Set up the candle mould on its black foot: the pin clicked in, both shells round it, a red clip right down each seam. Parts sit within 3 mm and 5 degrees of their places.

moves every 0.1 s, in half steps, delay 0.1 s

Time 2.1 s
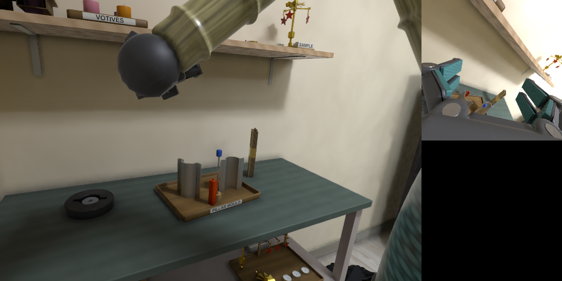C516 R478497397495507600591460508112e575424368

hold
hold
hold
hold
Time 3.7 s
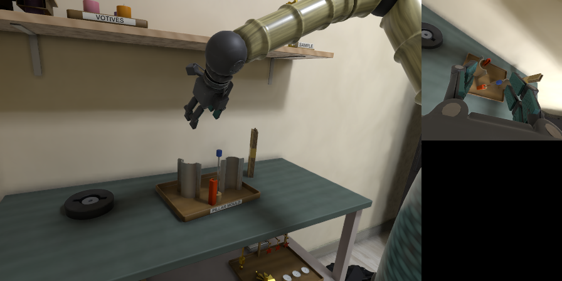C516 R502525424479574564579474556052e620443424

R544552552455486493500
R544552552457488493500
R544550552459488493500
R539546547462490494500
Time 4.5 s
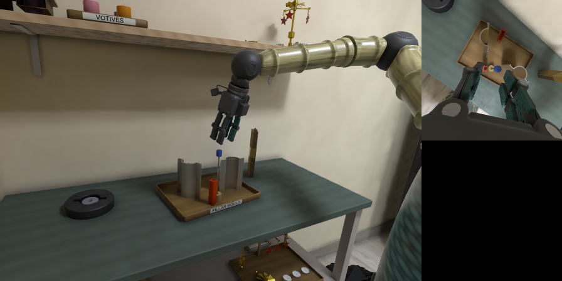C516 R516543441478596520568500573044e646471447

hold
R500498500
hold
hold
R503516507498500500500
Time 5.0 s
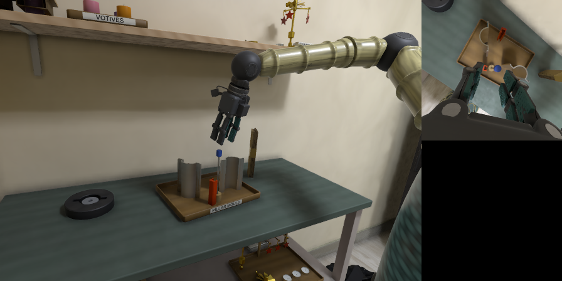C516 R517543441478596520569500573044e646471447

R506534515e502526514
R505556521498502498500
R503570519496502497489
R498560510
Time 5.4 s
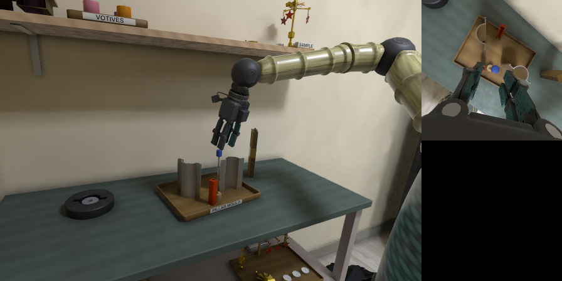C516 R518550444479596519569501572044e646475449

R497544504
R498522500
hold
hold
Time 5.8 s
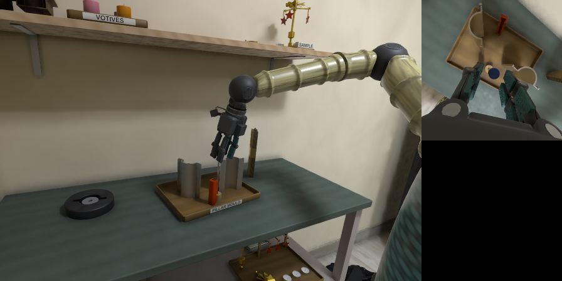C516 R517560446480596518569501572033e644478451

R500498498500500500476
hold
hold
hold
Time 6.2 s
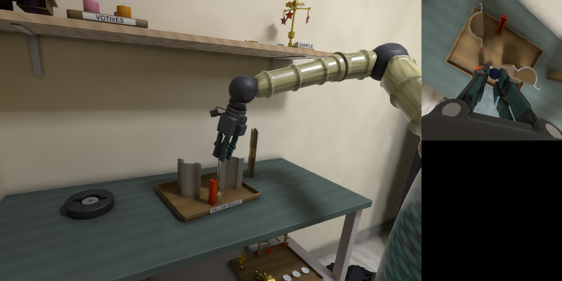C516 R517560446480596518569501572019e644478451

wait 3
R500482500
R498464500
R494456497
R487460496
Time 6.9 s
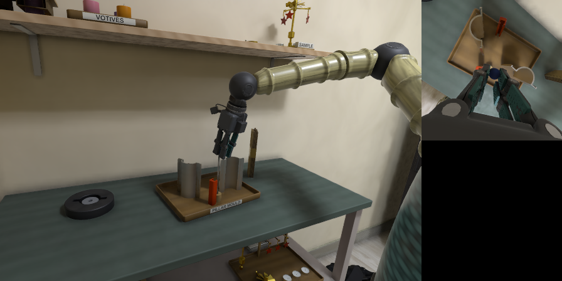C516 R517556446480596518569501572019e645477450

R462470496
R434484493
R411496487
R400500482502498500500
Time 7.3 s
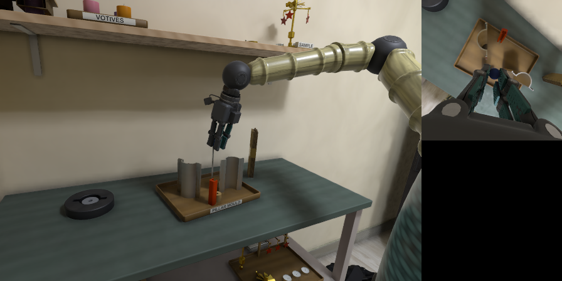C516 R507549445480596517569501572019e632471448

R398502479
R396502479
R396502477
R397504473502500502500
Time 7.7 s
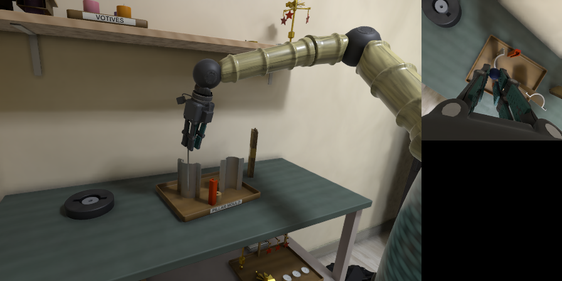C516 R484550441481596518569500573019e608468445

R397504471
R399502471
R399502471502498502500
R400502469
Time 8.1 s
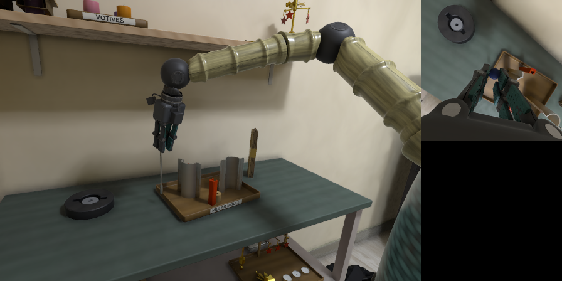C516 R465550436481596518569500573019e591468441

R400502469
R400504469
R398502469
R399500471
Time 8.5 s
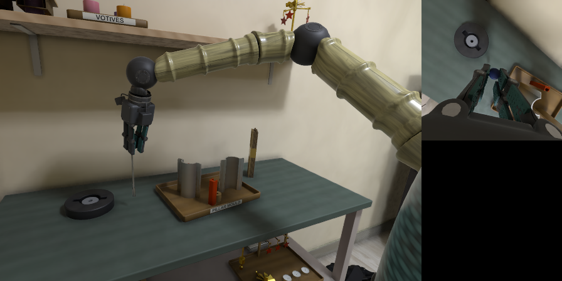C516 R440551429480596518568500573019e565472431

R403500472504498503500
R409500473
R430500480
R453500488
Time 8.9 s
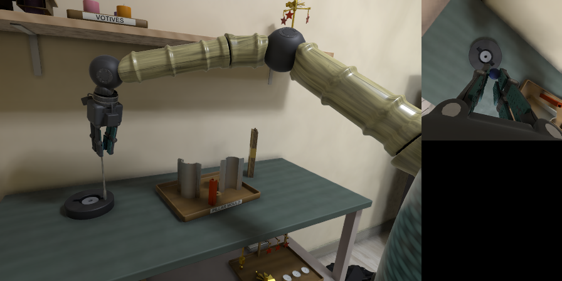C516 R420551423480596519568500574019e548478422

R478500496
hold
hold
hold
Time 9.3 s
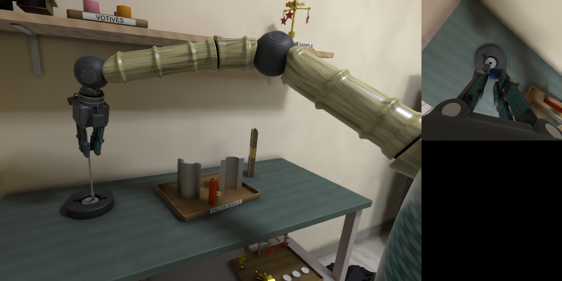C516 R415551422479596520568500574019e545479420

hold
R486502514
R474506524
R476516522
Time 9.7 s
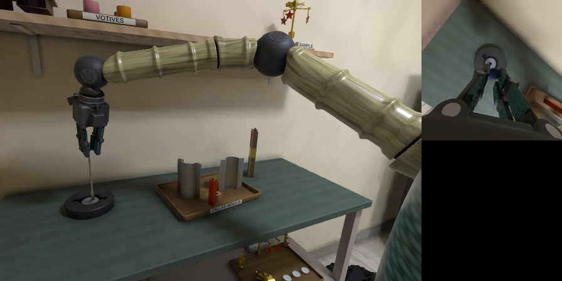C516 R413552424479596519567500574019e543482420

R486520514500500500500
R495518505
R500516502
R500512500
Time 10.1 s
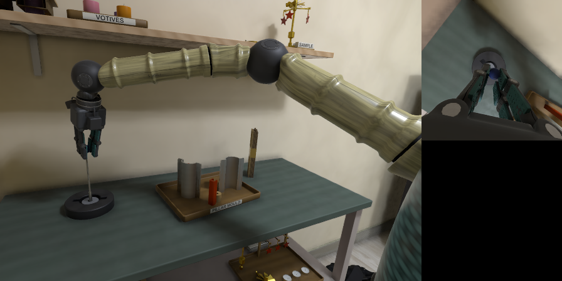C516 R411556427479596519568500574019e541485420

hold
hold
R500498498
hold
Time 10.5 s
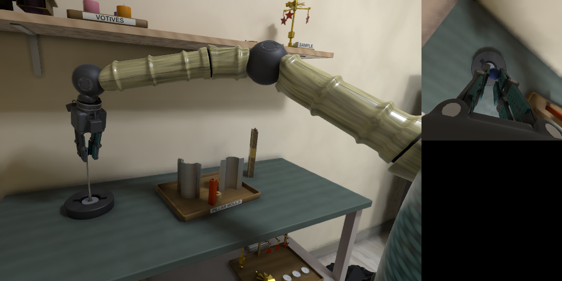C516 R411557427479596519568500574019e541485420

hold
R500512500
R500526500
R500532500
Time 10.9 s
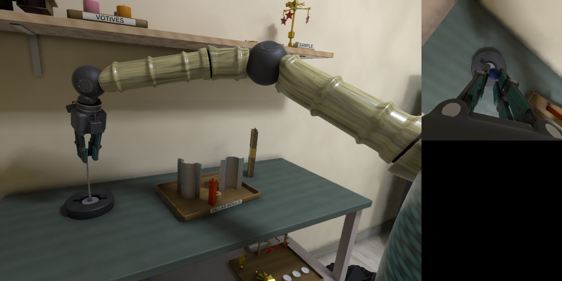C516 R411559427479596519568500574019e541486420

R498528500
R500528500
hold
hold
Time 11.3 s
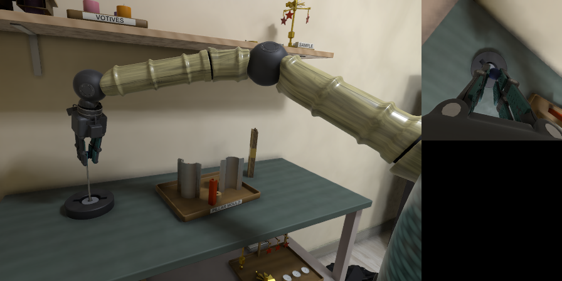C516 R410561427477595520568500574019e541487421

R500516500
R500504500
R500496500
R502490500
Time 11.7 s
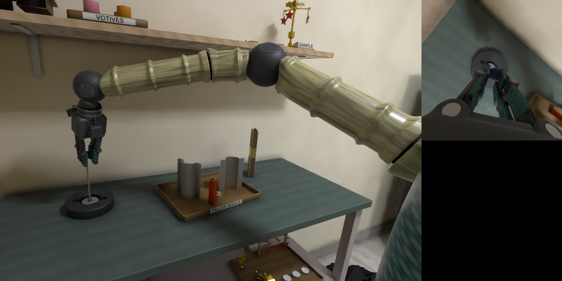C516 R410561427479596519568500574018e541487420

R502488500
hold
hold
hold
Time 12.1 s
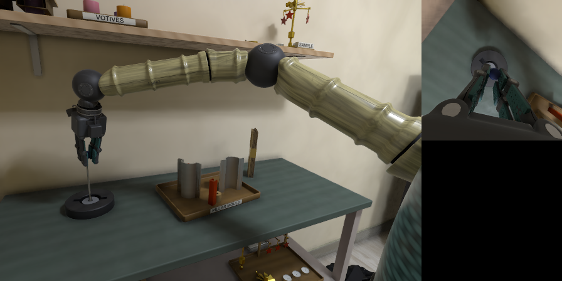C516 R410561427480596519567500574018e541487420

R502494498
R502498498502500500517
hold
hold
R500504498
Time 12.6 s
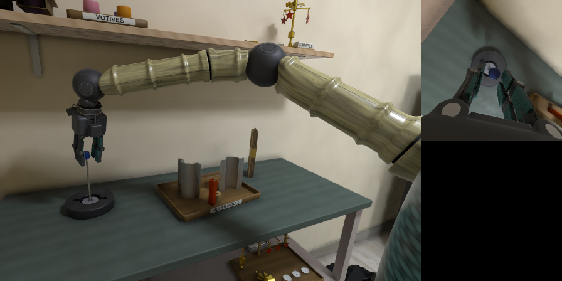C516 R411560427479596519568500574035e541487420

hold
hold
hold
R513500484500502500500
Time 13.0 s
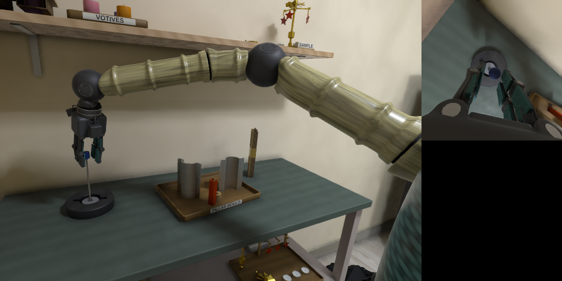C516 R411561427480596519568499574035e540487420

R529502470500506500500
R558504467500510500500
R584506471500514502500
R601506492500516500500
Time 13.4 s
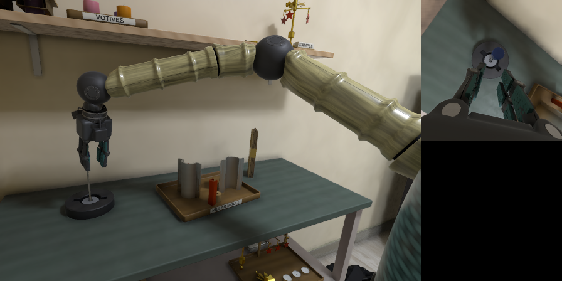C516 R422562420480596521573500569035e549479423

R610506512498516500500
R609506526498516500500
R608506534498516498500
R607504540498514498500
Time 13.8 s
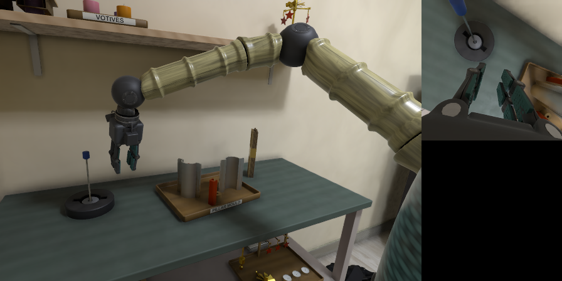C516 R445563424482596523580501560035e567470431

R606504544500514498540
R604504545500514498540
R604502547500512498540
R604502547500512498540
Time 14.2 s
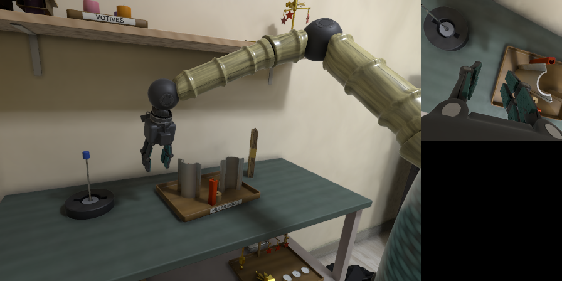C516 R468564434484596525585500552075e587466438

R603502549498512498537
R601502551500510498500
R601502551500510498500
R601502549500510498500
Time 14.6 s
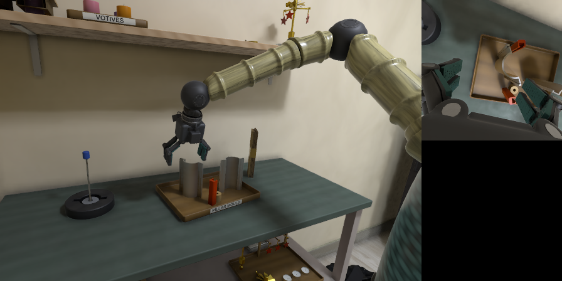C516 R491565444486596526589500545112e608465443

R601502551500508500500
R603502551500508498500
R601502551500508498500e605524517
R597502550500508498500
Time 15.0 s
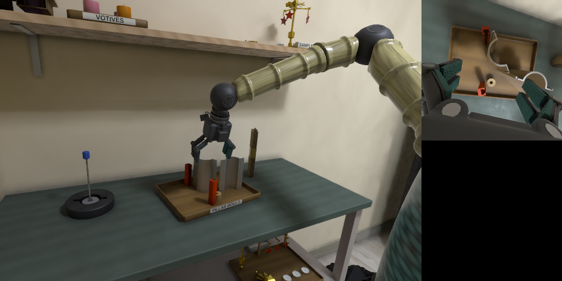C516 R510565453488596527591501540112e626467446

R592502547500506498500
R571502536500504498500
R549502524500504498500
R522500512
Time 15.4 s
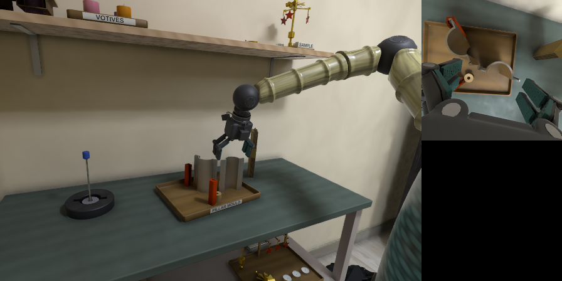C516 R529566462489596527593501537112e649474448

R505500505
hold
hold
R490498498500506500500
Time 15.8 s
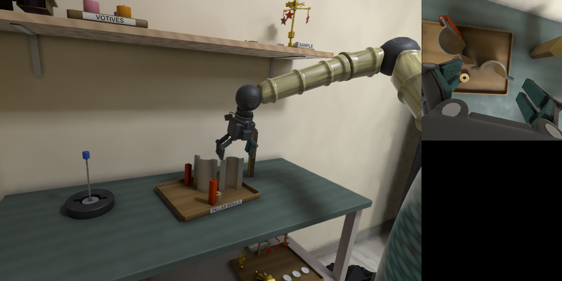C516 R530566463489596527593500536112e649474448

R478498498500516500500
R460500497502528500500
R448502496502538500500
R442500497502548500500
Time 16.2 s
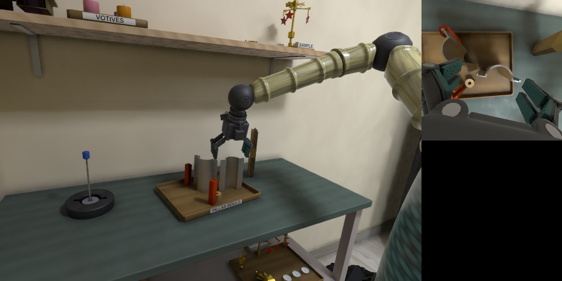C516 R522566463495596529599500517112e637469447

R440500496500552500500
R438498496500554500500
R440498496502554500500
R440498494502550500500
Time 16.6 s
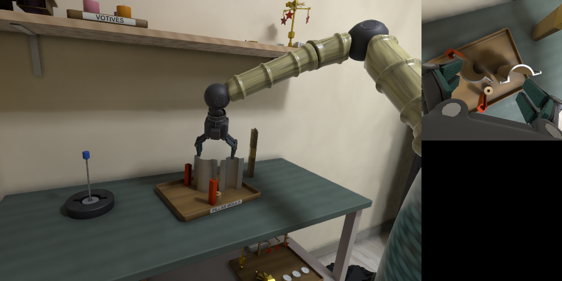C516 R509566462507595529597500476112e614463443

R446498495502542500500
R460498497502530500500
R474500498500520500500
R488500498500510500500
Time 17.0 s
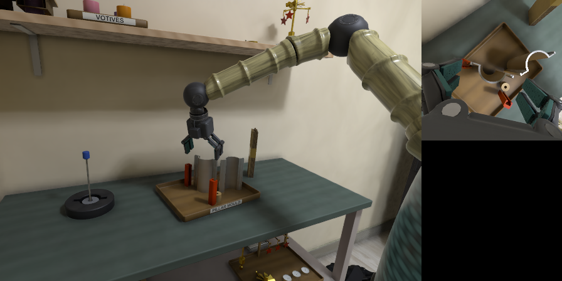C516 R500566462515595527588500453112e600462439

R496500499
hold
hold
R502518498
R504538499
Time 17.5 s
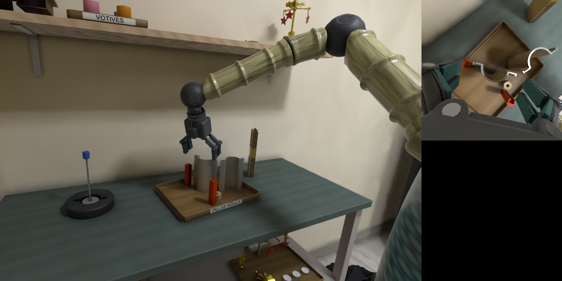C516 R499566462515595527588500452112e599463439

R504546501
R504540503e496520513
R502524502
hold
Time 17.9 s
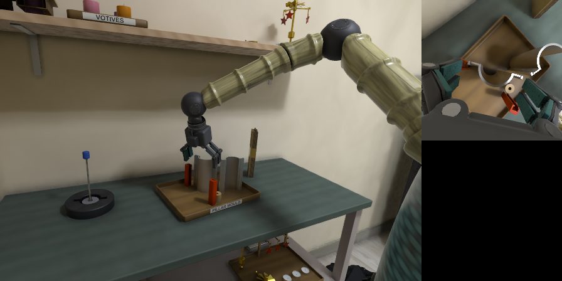C516 R500575462515595527588500452112e598466441

hold
R500498498500500502476
hold
hold
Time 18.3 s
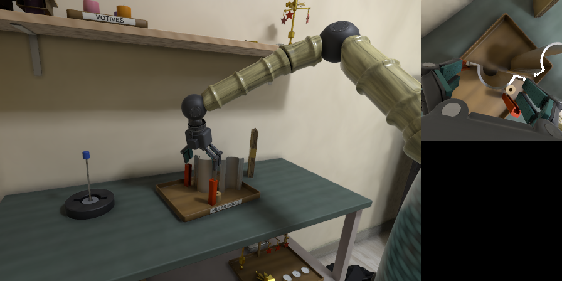C516 R500576462514595527588500452108e598467442

hold
hold
hold
R500480500
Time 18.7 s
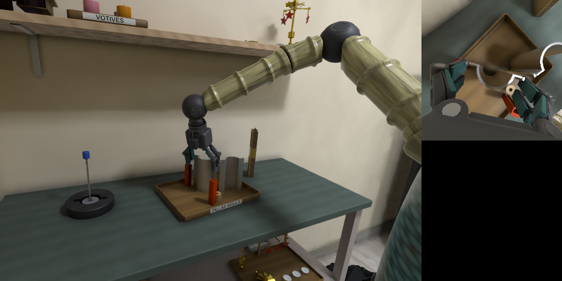C516 R500576462514595527588501452099e598467442

R498462498
R491450492500498500500
R478452484502494498500
R455466468502490498500
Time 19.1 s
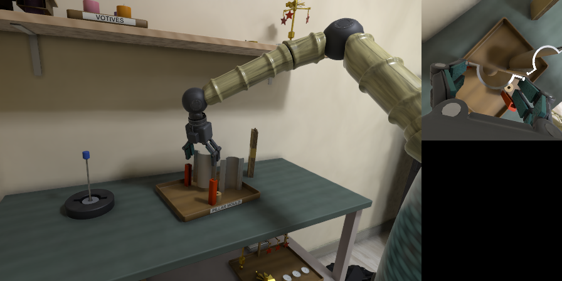C516 R499568462514595527588501453099e599463440

R431484450500486500500
R415498439500482500500
R409504438500478500500
R407506438500476502500
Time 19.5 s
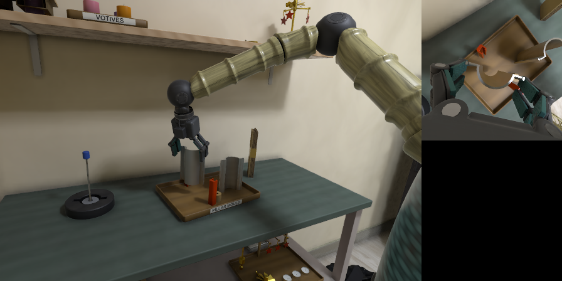C516 R483565451511595529593500464099e584463434

R406506440500474502500
R406504442500472502500
R404502442500472502500
R404502446500470500500
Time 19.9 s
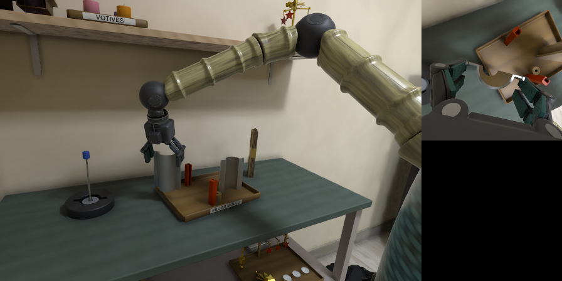C516 R465566440506595530598500480099e572466430

R401502447500470500500
R399500451500470502500
R400500455500472502500
R397500459500474502500
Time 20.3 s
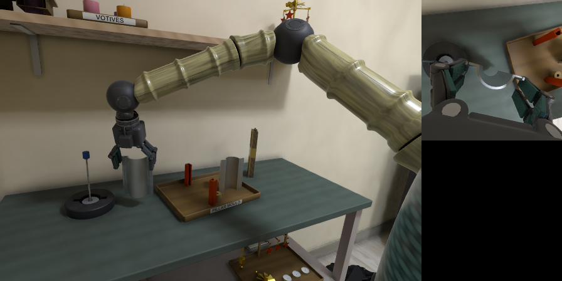C516 R441566428499595530600500505099e552474421

R394502464500476502500
R395502475502478502500
R403502484502482502500
R427502498502488502500
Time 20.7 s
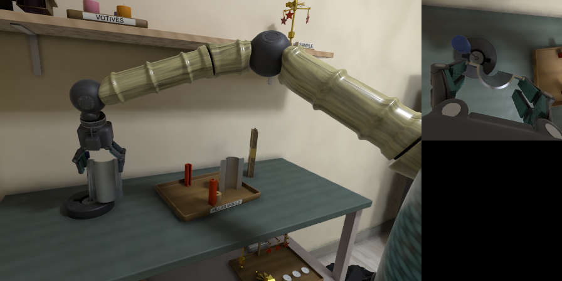C516 R421567421495596529598499520099e539481415

R454504511502494502500
R478502511
hold
hold
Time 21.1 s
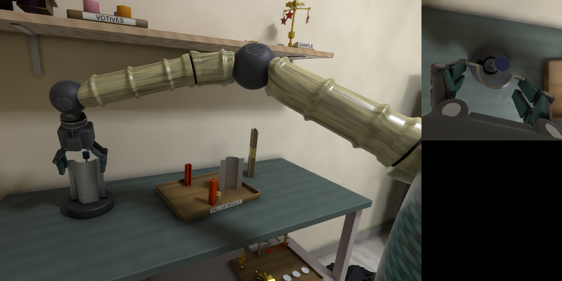C516 R409568422492595529597500526099e531489410

hold
R501506508500498500500
R500512514
R500518510
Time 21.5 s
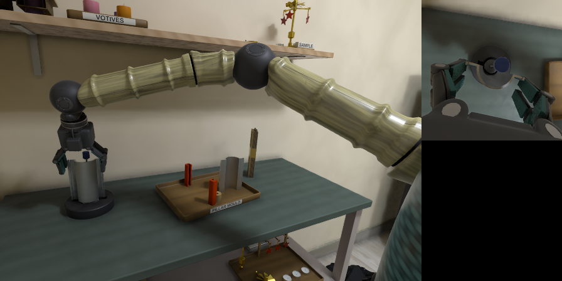C516 R409568423492595529596500526099e531490411

R499520504
R500520500
R500518498
R500512498
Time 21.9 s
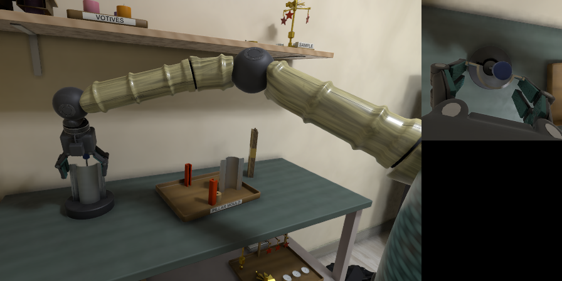C516 R409573424492595529596500526099e530492411

hold
R500504500498500500500
hold
R500504500498500500513
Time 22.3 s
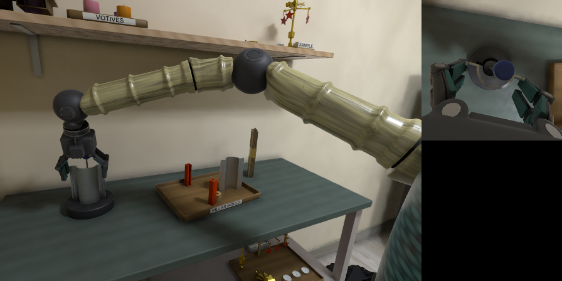C516 R409573424492595529596500526099e530492411

R500502498
R500498500
hold
hold
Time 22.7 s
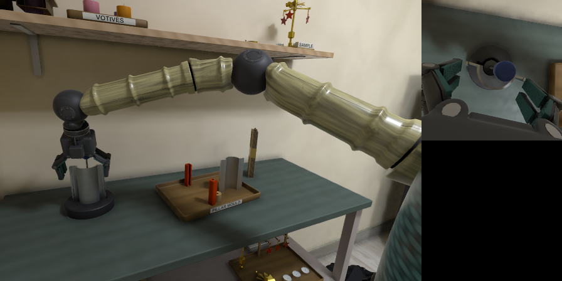C516 R409573424492596528596500526112e530492412

hold
hold
R503482496
R507462493
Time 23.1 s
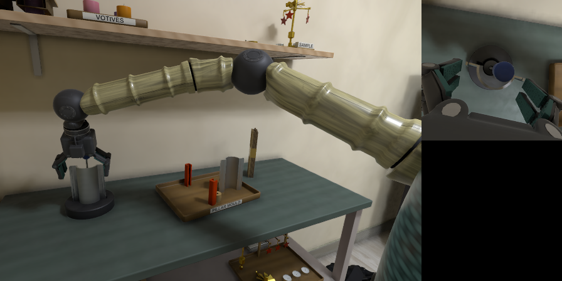C516 R409572424492596528596500526112e531491412

R518436491
R532422491
R556426495502498500500
R575440500
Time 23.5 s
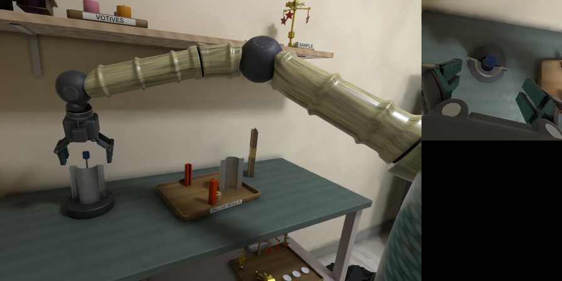C516 R416557422491595529596501527112e539480414

R590458509
R599476516500498498500
R604488523
R603494529500498498500
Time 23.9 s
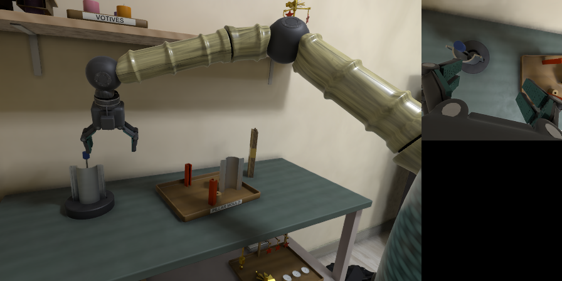C516 R437551425490595530596501529112e558468422

R602500533
R599504537500498498500
R599506540
R598506544500498500500
